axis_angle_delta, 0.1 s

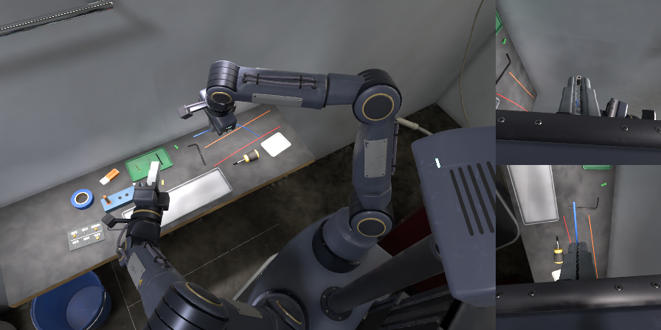R 516 -61 243, 24 -7 -97, 94 -24 25, 1. L 530 130 229, 68 -73 -5, 5 -2 100, 5. Base. Camera 106 310 966, 31 -41 -86, -73 -68 7

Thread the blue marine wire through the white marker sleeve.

right position: -0.6 4.6 -0.2; rotation: -0.03 -0.16 -0.99 1.6; gripper: 0.3
left position: 0.0 0.0 0.0; rotation: -0.96 -0.08 -0.27 0.1; gripper: 0.7
base: 0.0 0.0 0.0
